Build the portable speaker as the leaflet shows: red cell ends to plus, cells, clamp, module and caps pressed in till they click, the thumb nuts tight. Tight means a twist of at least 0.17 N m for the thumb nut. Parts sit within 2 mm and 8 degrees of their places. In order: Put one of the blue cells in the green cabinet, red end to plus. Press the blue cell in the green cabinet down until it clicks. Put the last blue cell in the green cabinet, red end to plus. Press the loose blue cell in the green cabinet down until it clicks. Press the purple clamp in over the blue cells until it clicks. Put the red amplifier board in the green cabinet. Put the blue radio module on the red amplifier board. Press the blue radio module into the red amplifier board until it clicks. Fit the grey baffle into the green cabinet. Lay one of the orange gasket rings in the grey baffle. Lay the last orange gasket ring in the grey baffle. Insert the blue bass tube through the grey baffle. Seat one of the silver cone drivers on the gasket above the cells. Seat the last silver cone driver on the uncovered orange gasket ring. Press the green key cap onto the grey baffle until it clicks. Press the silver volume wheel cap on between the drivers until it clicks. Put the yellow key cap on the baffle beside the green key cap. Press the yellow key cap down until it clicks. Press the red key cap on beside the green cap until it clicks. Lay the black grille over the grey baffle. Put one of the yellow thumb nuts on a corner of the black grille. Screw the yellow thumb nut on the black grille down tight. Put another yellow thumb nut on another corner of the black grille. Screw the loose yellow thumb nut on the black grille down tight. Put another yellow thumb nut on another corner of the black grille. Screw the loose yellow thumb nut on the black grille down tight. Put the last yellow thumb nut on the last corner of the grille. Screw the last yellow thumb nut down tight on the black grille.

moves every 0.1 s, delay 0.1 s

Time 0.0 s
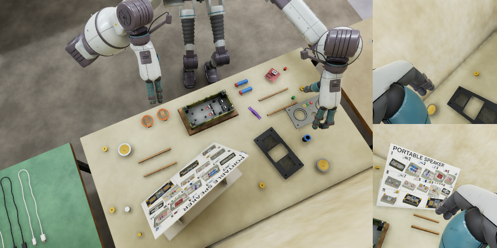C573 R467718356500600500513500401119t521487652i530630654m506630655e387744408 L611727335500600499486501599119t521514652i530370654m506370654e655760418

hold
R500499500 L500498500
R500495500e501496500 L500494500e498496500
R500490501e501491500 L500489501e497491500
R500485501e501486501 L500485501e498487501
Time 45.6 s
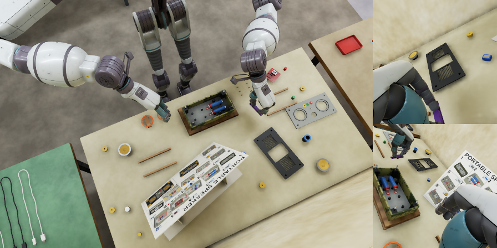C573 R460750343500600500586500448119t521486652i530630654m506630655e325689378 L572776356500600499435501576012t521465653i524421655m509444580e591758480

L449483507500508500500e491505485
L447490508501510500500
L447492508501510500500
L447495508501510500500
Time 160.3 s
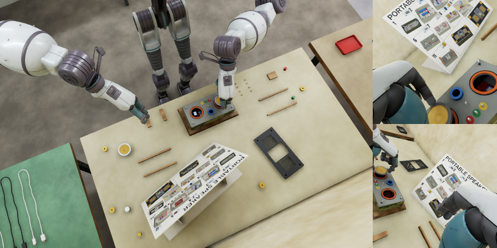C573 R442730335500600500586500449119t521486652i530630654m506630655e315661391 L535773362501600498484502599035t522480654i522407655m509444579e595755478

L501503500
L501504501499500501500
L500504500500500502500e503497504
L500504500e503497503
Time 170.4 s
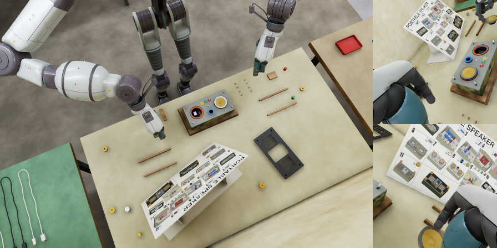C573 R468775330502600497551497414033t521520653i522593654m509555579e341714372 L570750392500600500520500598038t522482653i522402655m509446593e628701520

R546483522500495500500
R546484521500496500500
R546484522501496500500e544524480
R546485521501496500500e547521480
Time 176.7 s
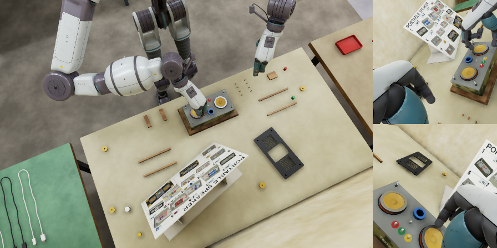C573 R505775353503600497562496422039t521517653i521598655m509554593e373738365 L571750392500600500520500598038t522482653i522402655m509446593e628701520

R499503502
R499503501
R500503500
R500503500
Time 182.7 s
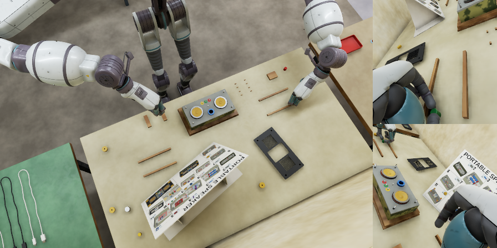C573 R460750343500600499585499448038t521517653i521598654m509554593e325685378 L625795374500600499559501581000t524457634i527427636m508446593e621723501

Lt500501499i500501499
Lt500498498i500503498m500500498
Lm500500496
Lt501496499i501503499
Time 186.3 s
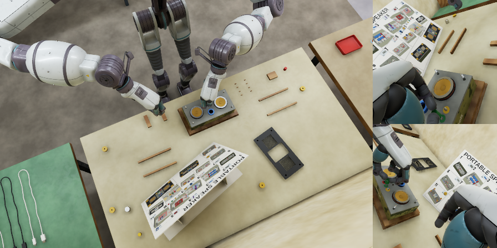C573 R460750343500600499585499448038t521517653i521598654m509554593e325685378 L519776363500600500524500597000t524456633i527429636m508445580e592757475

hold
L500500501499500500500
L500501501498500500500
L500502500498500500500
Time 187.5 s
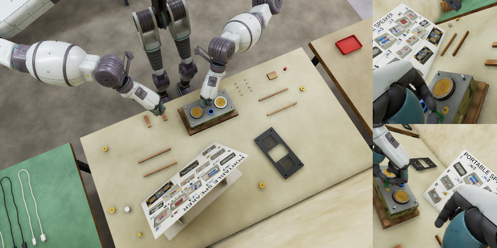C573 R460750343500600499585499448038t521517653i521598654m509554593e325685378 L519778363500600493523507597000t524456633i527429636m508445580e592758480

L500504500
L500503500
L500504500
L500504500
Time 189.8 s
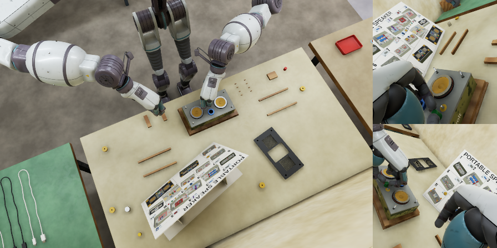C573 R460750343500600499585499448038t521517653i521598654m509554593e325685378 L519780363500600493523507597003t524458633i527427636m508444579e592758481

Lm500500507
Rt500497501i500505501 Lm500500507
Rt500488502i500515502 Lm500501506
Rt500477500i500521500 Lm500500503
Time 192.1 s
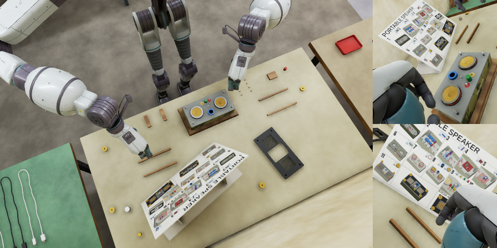C573 R447766300501600500561499421038t522518645i522598647m509554593e331693373 L551761381501600496521504598004t524459633i526424636m509446593e618728505

R485517453499514501500t501506491i502491491 L538478519502499501500
R485517452499514500500t501507496i502491496 L534482517502499501500
R486517452499514500500t500506498i500497499 L528485514502499500500
R486516452499514501500t500507500i500497500 L521489510
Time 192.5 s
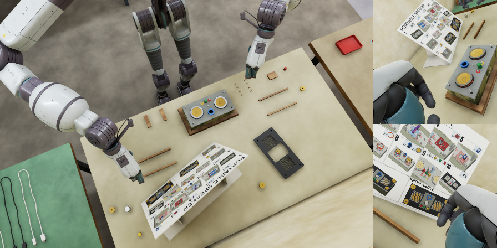C573 R441772282501600500545500411025t524526634i525588636m509554593e335699370 L564753389500600498520502598004t524459633i526424636m509446593e625712515

R485516452499513501500t500497502i500498500 L513493506
R485516452498512501500t501503498i502490497m500500498e522514486 L507497503
R486516454498511501500t500500499i500498500m500500501e522513485 L502499501
R488513459498509500500t500504499m500500501
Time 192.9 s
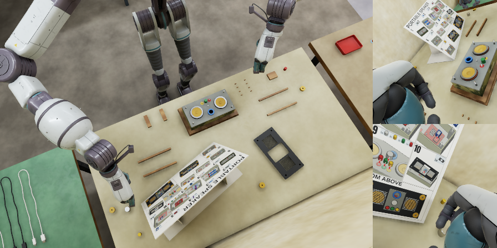C573 R435779262501600501528500404020t524529634i526583635m509554592e344706364 L570750392500600499519501598004t524459633i526424636m509446593e627702520

R490513467499507501500m500500501
R493506474499505501500
R495504484499504500500
R498503493
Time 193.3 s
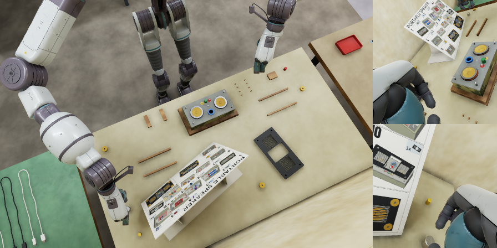C573 R431785246501600501516501401016t524533633i525583635m509554593e354711359 L571750392500600499519500598004t524459633i526424636m509446593e627702520

hold
R500499500
hold
R500503500
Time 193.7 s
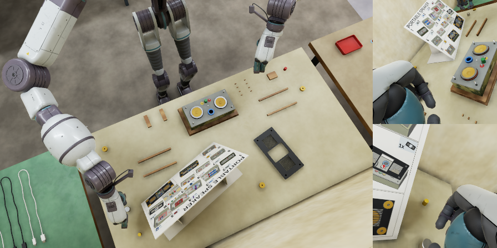C573 R430785245501600500515500401016t524533633i525584635m509554593e354712359 L570750392500600499519501598004t524459633i526424636m509446593e627702520

R500510500499500501500
R500517500
R500520500
R500518500
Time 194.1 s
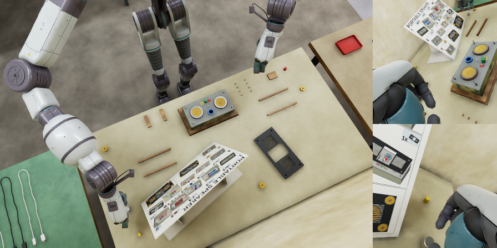C573 R430790245500600499515499401016t524533633i525584635m509554593e355714359 L571750392500600500519500598004t524459633i526424636m509446593e627702520

R500511500
R500505500
hold
hold
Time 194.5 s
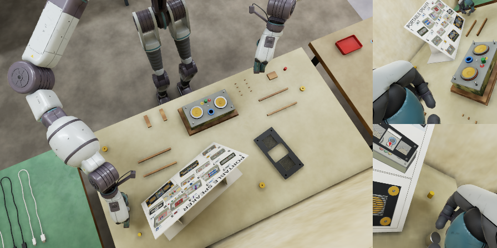C573 R430794245500600499515499401016t524533633i525584635m509554593e356716359 L571750392500600499519500598004t524459633i526424636m509446593e627702520

R500500500
hold
Rt500503500i501497500
Rt500505500i501495500
Ri501495500
Ri500495500
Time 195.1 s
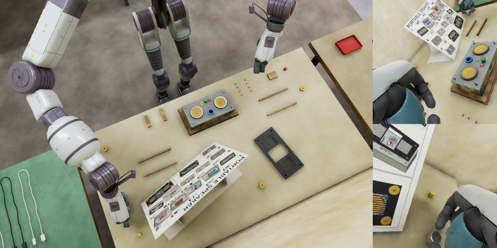C573 R430794245500600499515499401012t524535633i526581635m509554593e356716359 L571750392500600499519500598004t524459633i526424636m509446593e627702520

Ri500495500
Rt499501500i500495500
Rt500502500i501495500
Rt500500499i500498499
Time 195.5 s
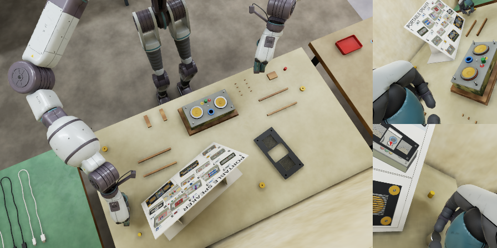C573 R430794245500600499515499401007t524538634i526575636m509554593e356716359 L571750392500600499519500598004t524459633i526424636m509446593e627702520

Rt501502498i501498498m500500497
Rt501505498i501496498m500499496
Rm500500496
Ri500496499m500500497
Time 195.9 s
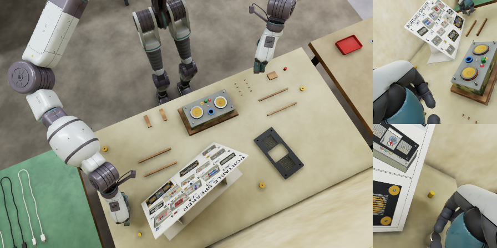C573 R430794245500600499515499401006t524538633i527574635m509554590e356716359 L571750392500600499519500598004t524459633i526424636m509446593e627702520

Ri500495498m500500497
Rt501505498m500500497
hold
R500498500t500507498i501494498m500500497
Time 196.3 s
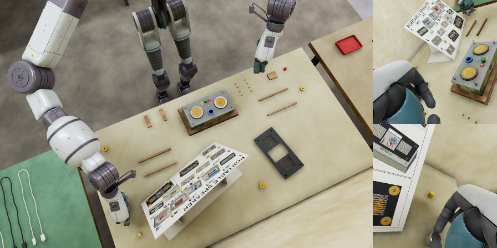C573 R430794245500600499515499401005t524538633i527574635m509554586e356716359 L571750392500600499519500598004t524459633i526424636m509446593e627702520

R500493501i501493497m500500497
R503486506t501508497i502492496m500500497
R508483517t501509497i501491496m500501497
R513485530500498500500
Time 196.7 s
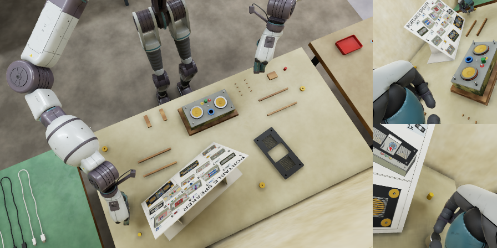C573 R431790247500600499515499401005t524538634i527574636m509554582e353714360 L571750392500600499519500598004t524459633i526424636m509446593e627702520

R518490540501495500500t501510496m500501497e483490510
R520493545501493500500e483490510
R522495547501492500500e484492511
R522497548501492500500
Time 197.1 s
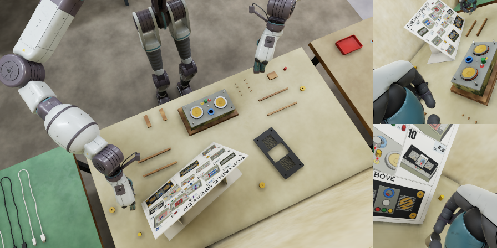C573 R438786262500600498521498402006t524538634i527573636m509556579e347711364 L571750392500600499519501598004t524459633i526424636m509446593e627702520

R522495547501491500500
R521495548502490500500
R522496548502490499500
R522495547501490499500
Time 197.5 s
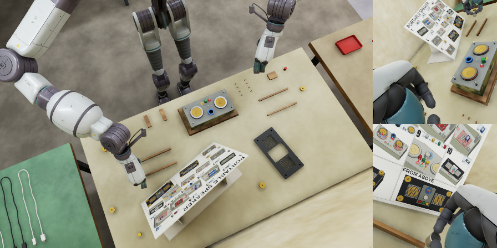C573 R447784282499600498534499406006t524538634i527573636m509556579e342709368 L571750392500600499519500598004t524459633i526424636m509446593e627702520

R522496548501490500500
R522495547502490500500
R522495547502489500500e496496502
R523495546501489500500e499498500
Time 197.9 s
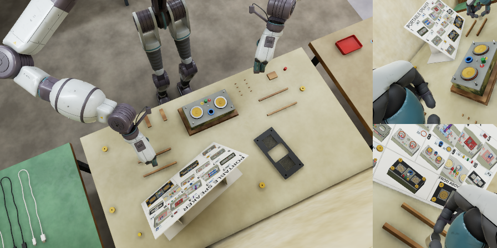C573 R457781305500600499549499413006t524538634i527573636m509556579e338707371 L571750392500600499519500598004t524459633i526424636m509446593e627702520

R527494544501489500500
R532494541501489500500
R536494537501489500500
R539494532501489500500
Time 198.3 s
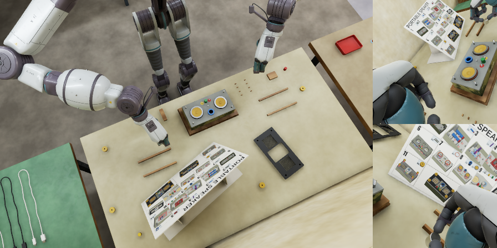C573 R469779324500600499562500422006t524538634i527573636m509556579e342712370 L570750392500600499519500598004t524459633i526424636m509446593e627702520

R543492528501489500500
R544492526501489500500e531519483
R545492526501490500500e534518482
R545492526501490500500
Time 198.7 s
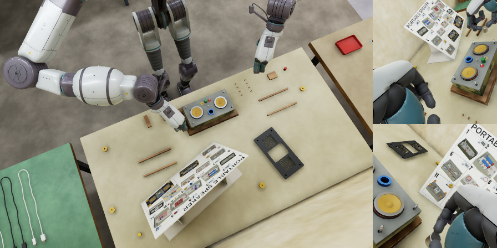C573 R487776337499600500574500433006t524538634i527574636m509556579e355720363 L570750392500600500519500598004t524459633i526424636m509446593e627702520

R545493526500490500500
R544493525500491500500
R543493525500492500500
R541495523500493500500e540514487
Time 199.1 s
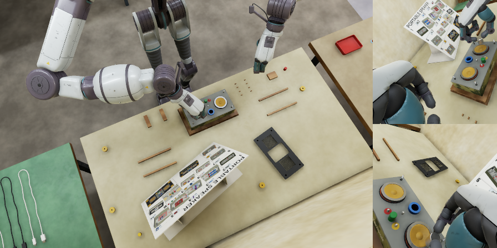C573 R506773348499600500583501444006t524538634i527574636m509556579e372729358 L570750392500600500519500598004t524459633i526424636m509446593e627702520

R534500520501494500500
R525504514501495500500
R512509507500497499500
R503510502500498499500
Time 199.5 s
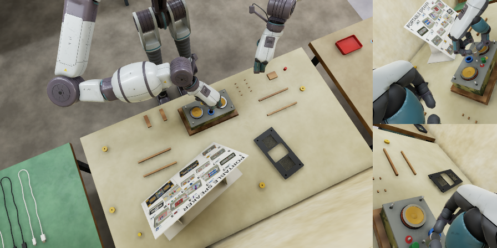C573 R519773356499600501587502451006t524538634i527574636m509556579e384733356 L571750392500600500519500598004t524459633i526424636m509446593e627702520

Rt502510496i502490495
hold
R500500500
hold
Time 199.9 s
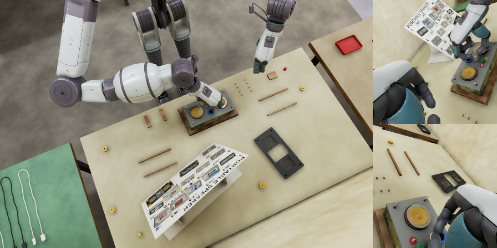C573 R519775356499600501588501452006t525538634i527573636m509556579e383734356 L570750392500600499519500598004t524459633i526424636m509446593e627702520

hold
R500500500501500499500
R500501500501500498500 L500500500
R500501499501500497500
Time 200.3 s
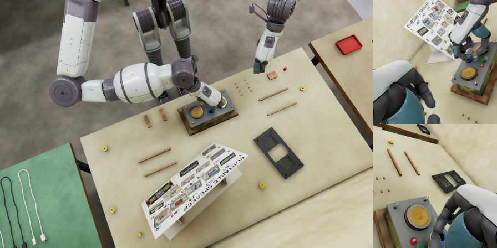C573 R519775356500600501588501452006t525538634i527573636m509556579e383734356 L571750392500600499519500598004t524459633i526424636m509446593e627702520

R500501499502500497500
R499501500502500498500
R499501500502500498500
R500501500502500498500
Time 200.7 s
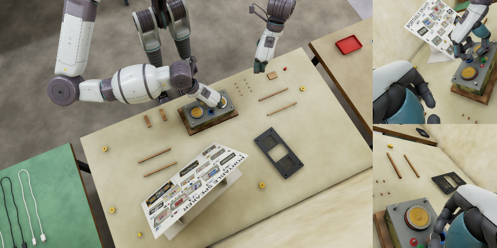C573 R519776356503600504588499452006t525538634i527573636m509556579e380734357 L571750392500600499519500598004t524459633i526424636m509446593e627702520

R500501499502500498500
R499501499501500498500
R499501499501500498500
R500502500
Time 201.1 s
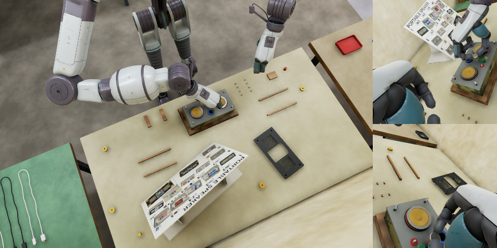C573 R519776356506600506588497452006t525538634i527573636m509556579e378734359 L571750392500600499519500598004t524459633i526424636m509446593e627702520

R500503500
R501504501
R501504500
R500505500
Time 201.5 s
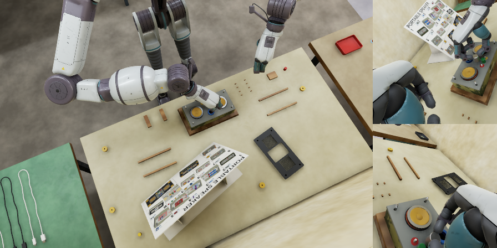C573 R520777356507600507588497452006t525538634i527573636m509556579e378734359 L571750392500600499519501598004t524459633i526424636m509446593e627702520

R500506500
R500507500
R500508500
R500500499
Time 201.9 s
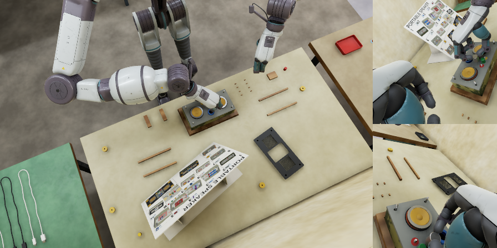C573 R520777356507600506588497452006t525538633i527573636m509556579e378734359 L570750392500600499519500598004t524459633i526424636m509446593e627702520

R500500500
hold
hold
hold
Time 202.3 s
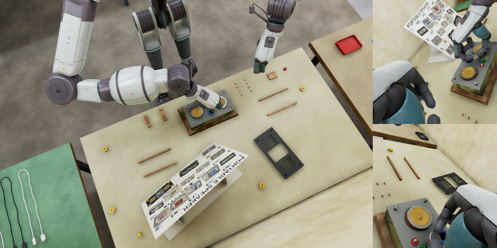C573 R520777356507600507588497452006t525538634i527573636m509556579e378734359 L571750392500600500519500598004t524459633i526424636m509446593e627702520

hold
R500499500
R500497500
R500497500
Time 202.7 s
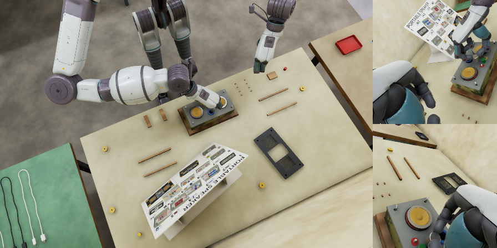C573 R519777356507600507588497452006t525538634i527573636m509556579e378734359 L571750392500600499519500598004t524459633i526424636m509446593e627702520

hold
hold
hold
R500501500500500501500 L500501500
R500501499500500502500t500510495
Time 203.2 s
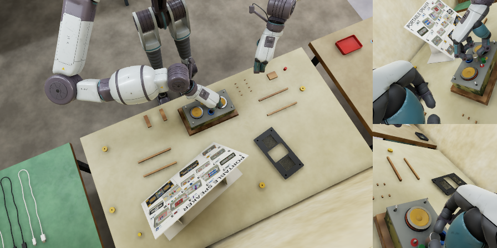C573 R519776356507600507588497452006t525538634i527573636m509556579e378734359 L571750392500600499519501598004t524459633i526424636m509446593e627702520

R500501499500500502500
R500500499500500502500
hold
R500501500500500501500
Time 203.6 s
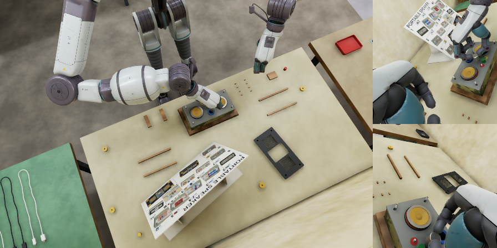C573 R519777356504600507588500452006t525538634i527573636m509556579e380734358 L571750392500600499519500598004t524459633i526424636m509446593e627702520

R500502500
R500503500
R500503500
R500503500
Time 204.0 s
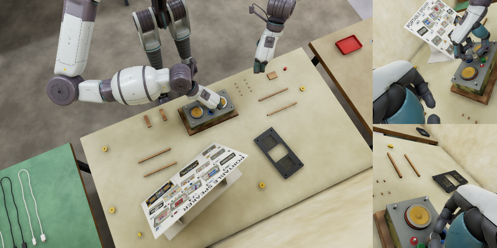C573 R519778356503600507588500452006t525538634i527573636m509556579e380734358 L571750392500600499519500598004t524459633i526424636m509446593e627702520

R500503500
R500504500
R500503500
R500502500
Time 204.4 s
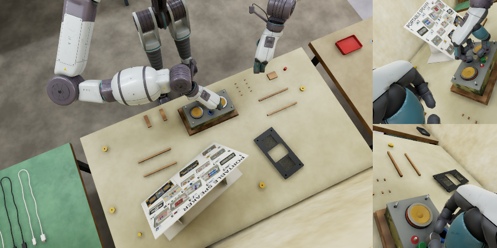C573 R519779356503600507588500452006t525538634i527573636m509556579e380735358 L571750392500600499519500598004t524459633i526424636m509446593e627702520

R500503500
R500504500
hold
R499505500
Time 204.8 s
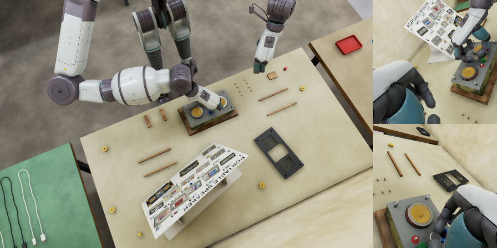C573 R519779356504600506588500452006t525538633i527573636m509556579e380735358 L571750392500600499519500598004t524459633i526424636m509446593e627702520

hold
R500506500
hold
hold
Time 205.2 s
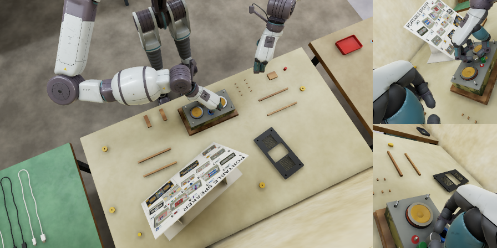C573 R519779356504600506588500452006t525538633i527573635m509556579e380735359 L570750392500600499519500598004t524459633i526424636m509446593e627702520

R499505500500500501500
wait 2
R499504500t501505498i501495498
R499502500t500501500i500499500
R500501500t500499500i500501500
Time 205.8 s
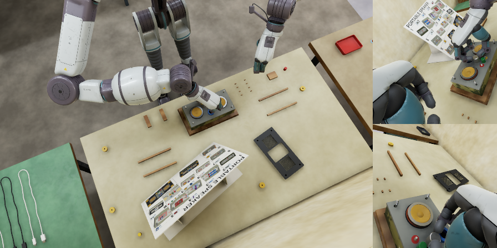C573 R519779356503600506588500452006t525538633i527573635m509556579e380735358 L571750392500600500519500598004t524459633i526424636m509446593e627702520

R500499500
Rt500498500i500502500
Rt500498500
Rt500497500i499505500m500499504
